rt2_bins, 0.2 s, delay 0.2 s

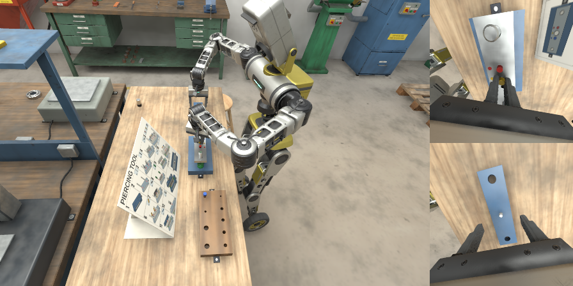R 303 -292 79, 0 0 -100, 97 -26 0, 79. L 386 31 116, -10 -14 -98, 82 -58 0, 12. Base. Camera 608 769 921, -26 -64 -73, -95 32 5

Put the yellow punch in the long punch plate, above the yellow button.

0 128 128 128 128 128 128 72 128 128 127 128 128 128 254 128 128 128
